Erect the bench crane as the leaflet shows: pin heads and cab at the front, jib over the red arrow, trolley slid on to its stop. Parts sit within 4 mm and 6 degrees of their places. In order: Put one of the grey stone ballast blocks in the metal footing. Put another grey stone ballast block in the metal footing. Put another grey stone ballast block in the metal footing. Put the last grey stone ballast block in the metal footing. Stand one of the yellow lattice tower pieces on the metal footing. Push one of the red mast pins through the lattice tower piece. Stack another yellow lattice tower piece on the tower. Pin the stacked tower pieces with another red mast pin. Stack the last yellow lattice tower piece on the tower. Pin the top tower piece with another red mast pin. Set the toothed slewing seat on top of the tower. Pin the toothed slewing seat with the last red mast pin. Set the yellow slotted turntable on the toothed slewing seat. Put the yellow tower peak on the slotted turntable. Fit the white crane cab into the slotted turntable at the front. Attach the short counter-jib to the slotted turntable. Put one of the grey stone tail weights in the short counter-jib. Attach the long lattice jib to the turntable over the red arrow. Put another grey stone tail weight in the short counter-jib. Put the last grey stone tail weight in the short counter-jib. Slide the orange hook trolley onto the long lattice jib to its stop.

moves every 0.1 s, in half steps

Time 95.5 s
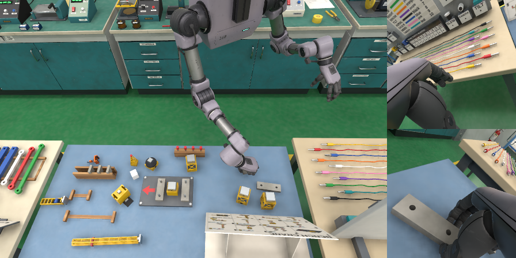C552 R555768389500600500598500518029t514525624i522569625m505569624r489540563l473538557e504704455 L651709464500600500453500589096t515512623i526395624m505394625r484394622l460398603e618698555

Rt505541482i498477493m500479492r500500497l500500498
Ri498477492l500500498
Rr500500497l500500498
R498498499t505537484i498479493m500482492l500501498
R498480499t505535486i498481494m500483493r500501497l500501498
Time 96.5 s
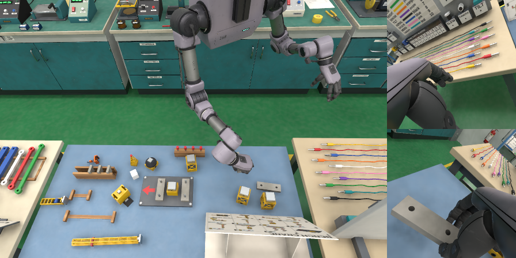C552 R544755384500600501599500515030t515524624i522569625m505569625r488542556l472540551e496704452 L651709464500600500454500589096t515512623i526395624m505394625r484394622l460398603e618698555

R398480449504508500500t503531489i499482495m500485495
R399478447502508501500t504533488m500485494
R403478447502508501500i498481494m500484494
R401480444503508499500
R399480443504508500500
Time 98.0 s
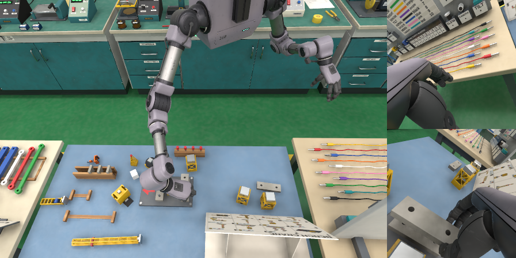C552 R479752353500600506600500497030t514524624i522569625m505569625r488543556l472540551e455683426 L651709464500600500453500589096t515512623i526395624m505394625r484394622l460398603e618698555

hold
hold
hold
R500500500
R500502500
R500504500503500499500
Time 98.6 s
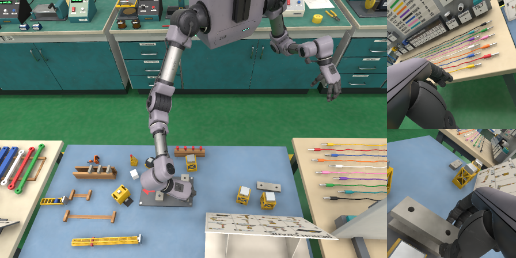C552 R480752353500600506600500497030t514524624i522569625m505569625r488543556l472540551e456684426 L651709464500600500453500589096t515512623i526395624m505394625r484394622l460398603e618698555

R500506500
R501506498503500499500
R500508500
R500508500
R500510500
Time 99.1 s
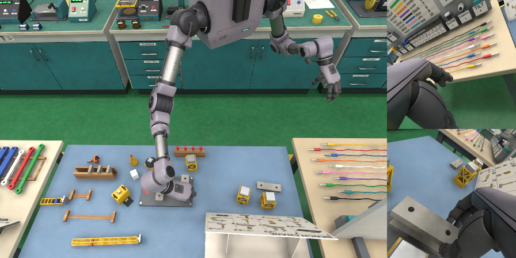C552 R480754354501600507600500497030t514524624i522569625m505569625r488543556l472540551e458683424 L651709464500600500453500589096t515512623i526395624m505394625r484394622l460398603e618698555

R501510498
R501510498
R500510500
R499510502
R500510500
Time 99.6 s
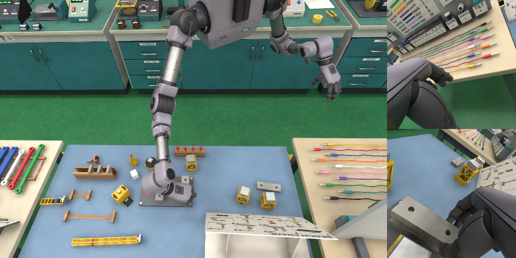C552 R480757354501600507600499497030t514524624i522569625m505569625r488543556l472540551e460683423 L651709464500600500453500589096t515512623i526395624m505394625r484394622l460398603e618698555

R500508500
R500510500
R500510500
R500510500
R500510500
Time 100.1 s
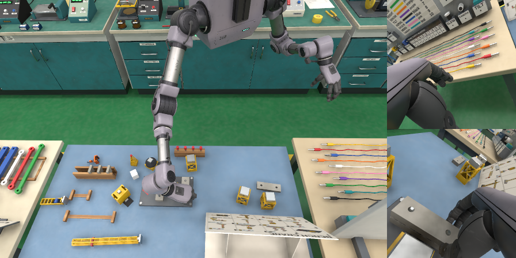C552 R480760354501600507600500497030t514524624i522569625m505569625r488543556l472540551e462683422 L651709464500600500453500589096t515512623i526395624m505394625r484394622l460398603e618698555

R500510500
hold
R500500500
Ri499481494
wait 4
R500498500t504530490i499484495m500486495
Rt501513497i499493498m500494498
Rt500499500i500501500m500500501
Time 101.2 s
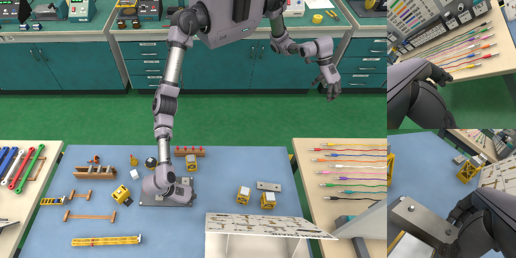C552 R480761353501600507600500497030t514524624i522569625m505569625r488543556l472540551e463683421 L651709464500600500453500589096t515512623i526395624m505394625r484394622l460398603e618698555

Rm500501500
hold
R500496500t500500499i500501500m500501500
R500480500500502500500t500499500i500502500m500502500
R501462498499504502500t500494500i501506500m500506500r500499502l500499502
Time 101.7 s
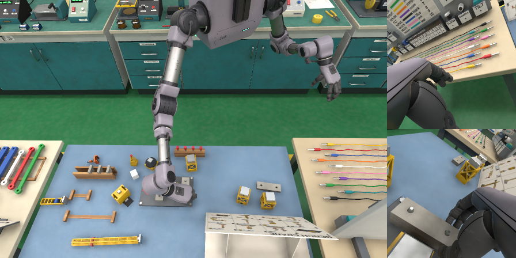C552 R480759353501600507600499496035t514521624i523572625m505572625r488543556l472540551e461683422 L651709464500600500453500589096t515512623i526395624m505394625r484394622l460398603e618698555

R505450496501514503500t501491500i501508500m500509500r500499505l500499504
R514446492503524504500t501494500i501506500m500506500r500498507l500499504
R524458493503532504500t500498500i500502500m500502500r500498506l500499505
R531474494501536503500r500499505l500499504
R532488495499538502500l500499503
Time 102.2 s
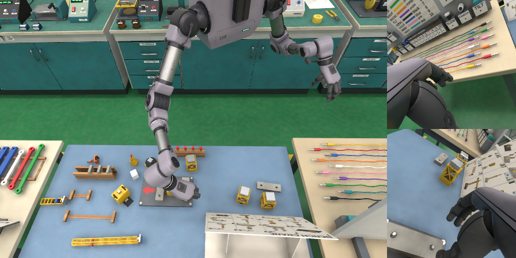C552 R484748352499600508597503475049t515514624i523579625m505579625r489540564l473538558e453686430 L651709464500600500454500589096t515512623i526395624m505394625r484394622l460398603e618698555

R535492494498540504500r500500502
R535492494500540504500l500500501
R537490495499538502500
R537490495499538502500
R534488496498538504500
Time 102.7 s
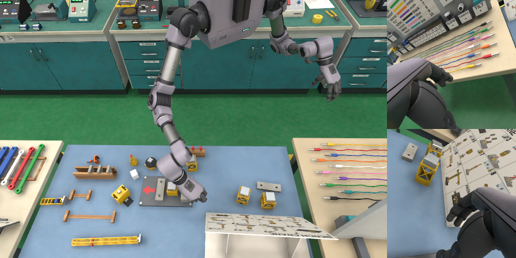C552 R493745350499600508582505443049t515514624i523579625m505579625r489540566l473538559e455691437 L651709464500600500453500589096t515512623i526395624m505394625r484394622l460398603e618698555

R534488496498540504500
R534490496499540502500
R534490496499540502500
R533490498496540503500
R533490498496538503500
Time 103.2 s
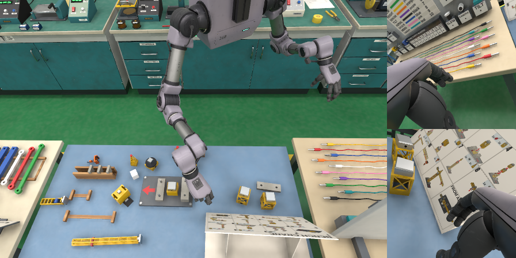C552 R502742349500600507557506418049t515514624i523579625m505579625r489540566l473538559e464698442 L651709464500600500453500589096t515512623i526395624m505394625r484394622l460398603e618699555

R532490499497538501500
R533488498499540502500
R531488497498540504500
R533490498498540504500
R533490498496538503500
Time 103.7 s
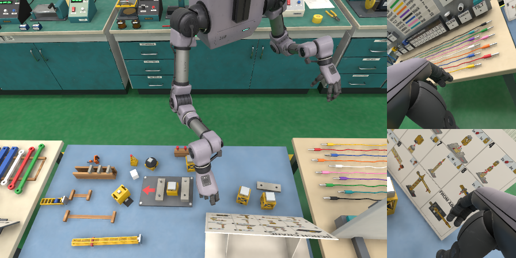C552 R510740348501600505524505403049t515514624i523579625m505579625r489540566l473538559e479702446 L651709464500600500453500589096t515512623i526395624m505394625r484394622l460398603e618699555

R531490497497538501500
R531490497497538501500
R531490497498540504500
R533490498498540504500
R533488498496540503500
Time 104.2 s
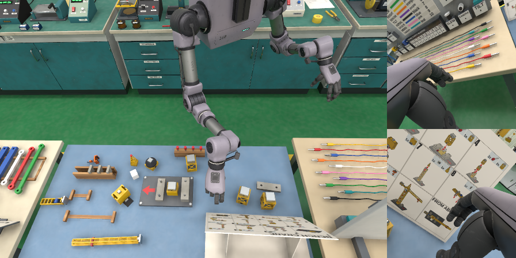C552 R518737347501600503489503401049t515514624i523578625m505579625r489540566l473538559e495702446 L651709464500600500453500589096t515512623i526395624m505394625r484394622l460398603e618699555

R531488497496538503500
R529490497497534501500
R526492498499530502500
R519494499499522502500
R512496500499516502500
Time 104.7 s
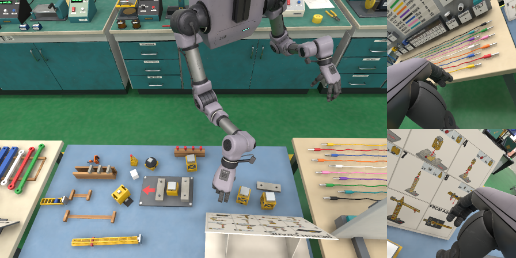C552 R525734346500600501462501408049t515514624i523578625m505579625r489540566l473538559e507700445 L651709464500600500453500589096t515512623i526395624m505394625r484394622l460398603e618699555

R504498500
R502500501
R500500500500500500500
hold
B500501501
B499506510
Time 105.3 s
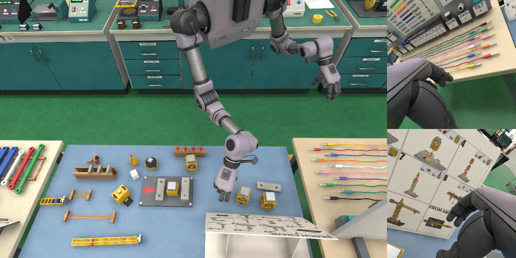C552 R526734346500600500458500409049t515514624i523578625m505579625r489540566l473538559e509699445 L651709464500600500453500588096t515512623i526395624m505394625r484394622l460398603e618698555

B497515527
B495526546
B493534559
B492536563
B493533560
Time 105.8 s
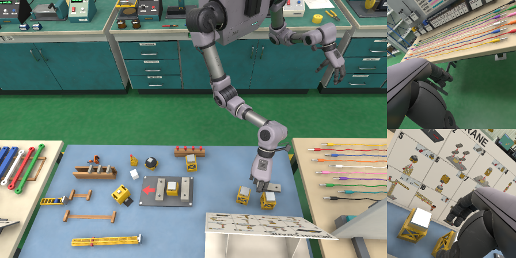C552 R568734358500600500476500403049t515514624i523578625m505579625r489540566l473538559e530699451 L669709497500600500438500579096t515512623i526395624m505394625r484394622l460398603e620698577

B494527550
B497517531
B499507512
hold
hold
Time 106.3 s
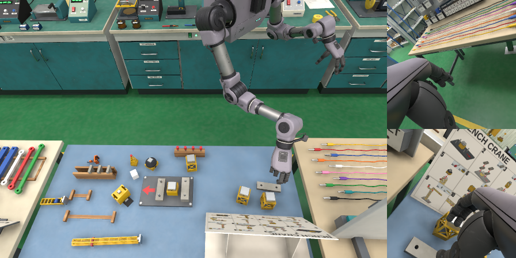C552 R584734365499600500483500401049t515514624i523578625m505579625r489540566l473538559e543699456 L674709511500600499432500574096t515512623i526395624m505394625r484394622l460398603e620698591

hold
hold
hold
hold
hold
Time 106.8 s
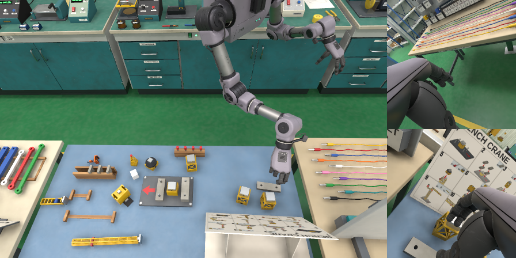C552 R584734365500600500483500401049t515514624i523578625m505579625r489540566l473538559e542699456 L674709511500600500432500574096t515512623i526395624m505394625r484394622l460398603e620698590

R503520500
R508542500
R511568500
R516582498
R516592498
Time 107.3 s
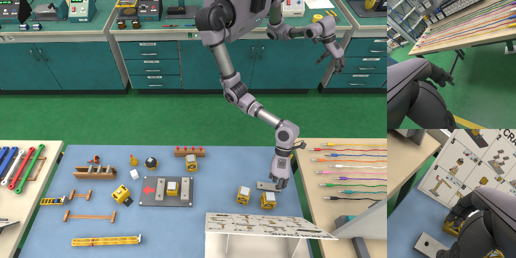C552 R586749365499600501483501401049t515514624i523578625m505579625r489540566l473538559e543699456 L674709511500600500432500574096t515512623i526395624m505394625r484394622l460398603e620699590

R516590498
R511580500
R508564500499500499500t500502500i500498500m500498500
R504546498t500505500i499495500m500495500
R501536499t500509500i499491500m500492500
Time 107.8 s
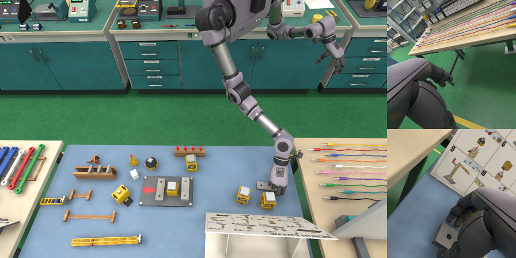C552 R589766365500600500483500401043t515517624i523575626m505575625r489540566l473538559e546696453 L675709511500600500432500574096t515512623i526395624m505394625r484394622l460398603e620699590

R500520500t500511500i499490500m500490500
Rt500509500i499495500m500495500
Rt500499500i500498500m500499500
Rt502515496i499491497m500493497r500500499l500500499
Rt504531489i499483495m500485494r500500497l500500497
Rt505543481i498477492m500479491
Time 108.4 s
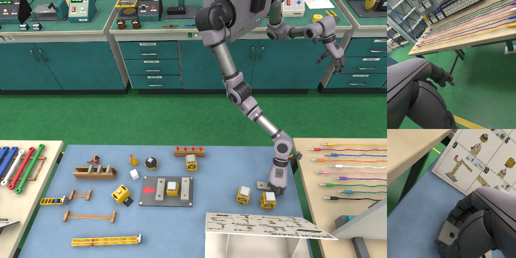C552 R589768365500600500483500401030t515524624i522569625m505569625r489540564l473538557e546696452 L674709511500600500432500574096t515512623i526395624m505394625r484394622l460398603e620698590

Rt505541482r500500497l500500498
Rt505542482i498476492m500478491r500500497l500500498
Rl500500498
Rt506541482m500479491r500500497l500500498
R500496500t505536486i498480494m500482493l500501498
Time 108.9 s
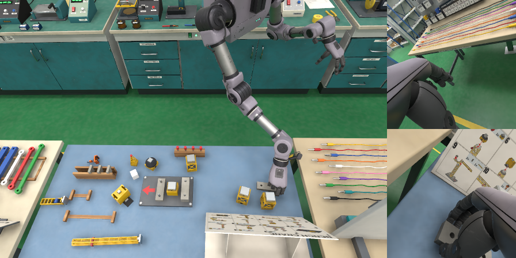C552 R589768365500600500483500401029t514524624i522568625m505569625r489540559l473538554e546696452 L675709511500600500432500574096t515512623i526395624m505394625r484394622l460398603e620698590

R499480501500502500500t505532488i499482495m500484494r500501497l500501498
R497458506500504500500t504529490i499484495m500486495l500501498
R491436519499510501500t504527492i499485496m500487495r500501498l500501498
R478422535499516504500t504525492i499486496r500501499
R450422535499526504500t503524493m500488496r500501499l500501499
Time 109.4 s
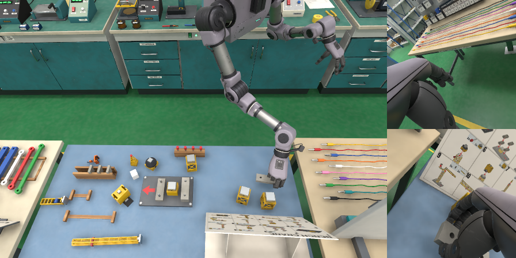C552 R586754370499600499474499403030t515524624i522569626m505569625r488542556l472540551e544699458 L675709511500600500432500574096t515512623i526395624m505394625r484394622l460398603e620698590

R420434526502530504500t503523493i499487496r500502499
R397448510502532504500t503530490i499483495m500485494
R388456502499532504500t504533488i499482494m500484493
R387466498499534504500t504535487i498481494m500483493
R385470496500534503500t504536486
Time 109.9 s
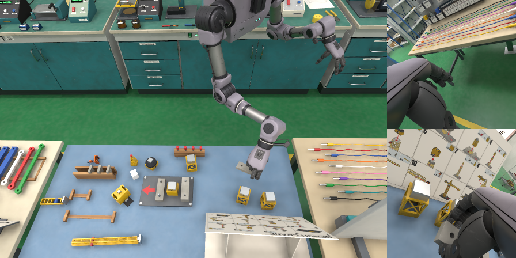C552 R559742372497600499448498415030t515524624i522568625m505569625r488543556l472540551e530704462 L675709511500600500432500574096t515512623i526395624m505394625r484394622l460398603e620698591

R384476489502534504500
R384484484502534504500
R382494479502532504500t505535487
R382498476501530501500
R382502474501530501500t505533488i499482495m500484493
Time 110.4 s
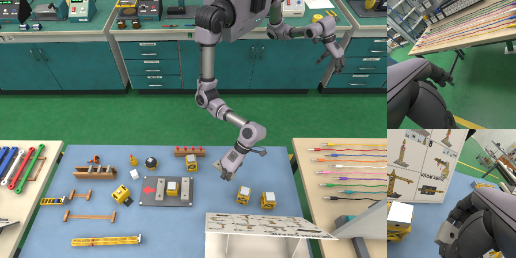C552 R529739368496600501426498433030t514524624i522568625m505569625r488543556l472540551e509704455 L674709511500600500432500574096t515512623i526395624m505394625r484394622l460398603e620698591

R385504471503530503500t505532489i499483495m500484494
R382504471503532503500
R383502472503532503500t504530489m500485494
R383502475503532503500t503530490i499484495m500486494
R385502476501532501500t503529490
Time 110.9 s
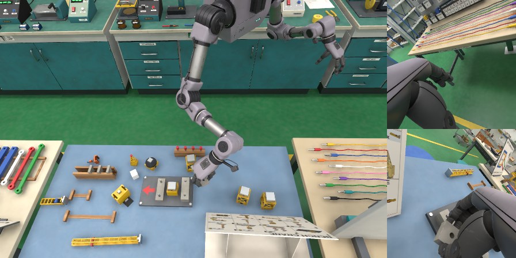C552 R499741362496600504410498456030t515524624i522569625m505569625r488543556l472540551e487695444 L674709511500600500432500574096t515512623i526395624m505394625r484394622l460398603e620698591

R385502476501530501500t503530490
R382500476501530501500
R383500478501530501500t504531489i499483495m500485494
R385498479501530501500
R385504482501530499500
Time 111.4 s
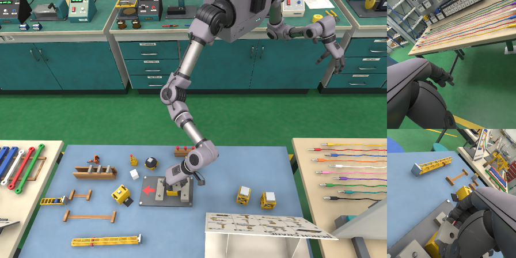C552 R469741356497600507402498482030t515524624i522568625m505569625r488543556l472540551e471682437 L674709511500600500432500574096t515512623i526395624m505394625r484394622l460398603e620698591

R386512483501532499500
R401528489499532499500
R425542492499528499500
R460546498499516499500
R486542500
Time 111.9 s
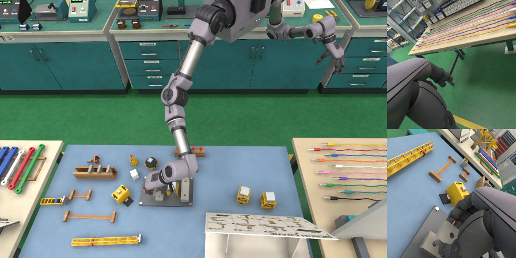C552 R449750354501600506400501504030t515524624i522568625m505569625r488543556l472540551e473679431 L675709511500600500432500574096t515512623i526395624m505394625r484394622l460398603e620698590

R500524500499500501500
hold
R501500499
hold
hold
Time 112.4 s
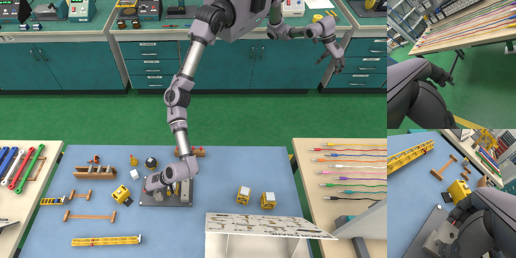C552 R450752354500600506400500504030t515524624i522568625m505569625r488543556l472540551e475680431 L675709511500600500432500574096t515512623i526395624m505394625r484394622l460398603e620698590

R500502500
R500504500501500499500
R500506500
R500506500503500500500
R500508500
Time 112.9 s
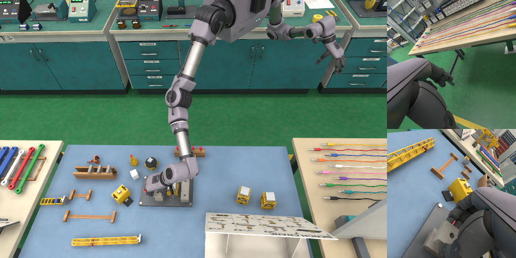C552 R450754355501600507400500504030t515524624i522568625m505569625r488543556l472540551e477681430 L674709511500600500432500574096t515512623i526395624m505394625r484394622l460398603e620698590

R500508500
R500508500
R500510500
R500510500
R500510500
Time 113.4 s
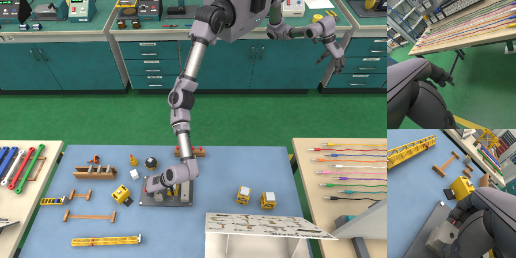C552 R450756355501600507400500504030t515524624i522568625m505569625r488543556l472540551e480682429 L675709511500600500432500574096t515512623i526395624m505394625r484394622l460398603e620698590

R500510500
R500510500
R500510500
R501510499
R500510500
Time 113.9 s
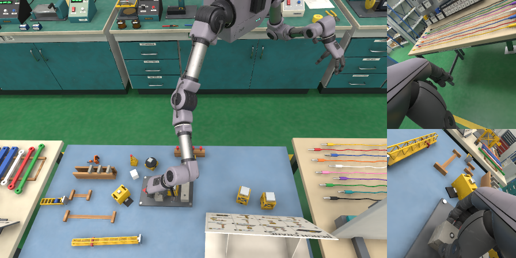C552 R450759355501600507400500504030t515524624i522568625m505569625r488543556l472540551e483682428 L674709511500600500432500574096t515512623i526395624m505394625r484394622l460398603e620698590

R500510500
R500510500
R501508499
R500506500
R500500500
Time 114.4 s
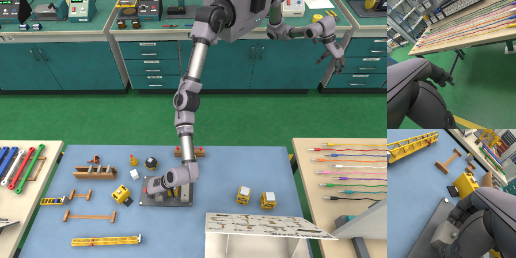C552 R450761355500600507400500504030t514523624i522568625m505568625r488543556l472540551e485682427 L674709511500600500432500574096t515512623i526395624m505394625r484394622l460398603e620698590

hold
hold
R500500500
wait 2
R500498500t503528490i499486496m500486494
Rt501513497i500493499m500494498
Rt500499500i500500501m500499500
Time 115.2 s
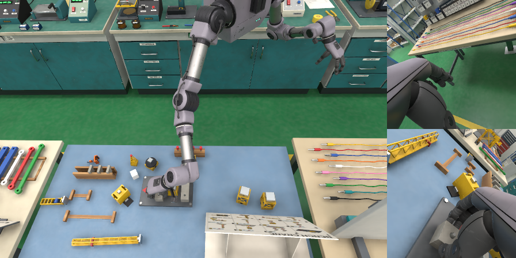C552 R450761355501600507400500504030t515523624i522569625m505569625r488543556l472540551e485683427 L674709511500600500432500574096t515512623i526395624m505394625r484394622l460398603e620698590

Ri500501500m500501500
hold
R500496500t500500499i500501499m500501499
R500480500t500499500i500502500m500502500
R503460497500498500500t500498500i500503500m500503500
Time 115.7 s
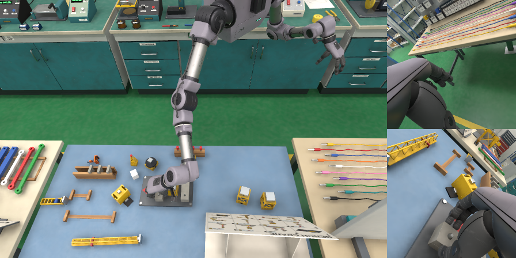C552 R450758355500600507400500503036t514520624i523572626m505572625r488543556l472540551e483682428 L675709511500600500432500574096t515512623i526395624m505394625r484394622l460398603e620698590

R519440488501488499500t500495500i501505500m500505500r500499503l500499502
R539432482501478499500t501493500i501508500m500508500r500497506l501498505
R569446480501470499500t501493500i501507500m500507500r500497507l501498506
R593466483501464499500t500496500r500498506l500499505
R610482486501460499500r500500504l500500503
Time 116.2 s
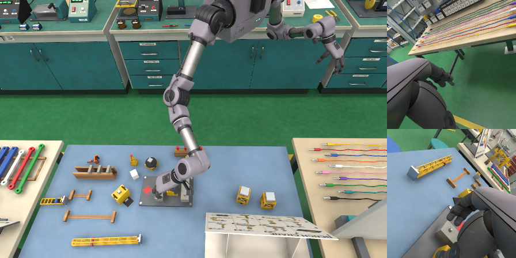C552 R465745350499600508402500480053t515513624i524580626m505580626r489540564l473538558e475681432 L674709511500600500432500574096t515512623i526395624m505394625r484394622l460398603e620699590

R611488490500460497500r500500503l500500502
R609488493500460497500
R607488494500460497500
R610488494500460497500
R609488495498460496500
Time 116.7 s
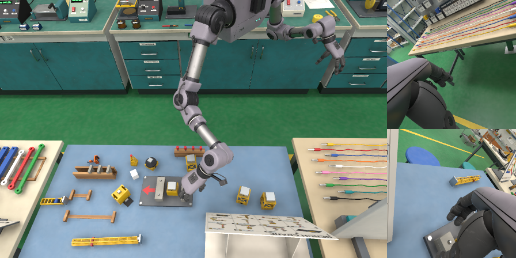C552 R493742348498600507415502447053t515512624i524581626m505581626r489540566l473538559e484689435 L675709511500600500432500574096t515512623i526395624m505394625r484394622l460398603e620699590

R609488495498460496500
R610488497497460497500
R610486497497460497500
R608486500498460496500
R609486498498460496500
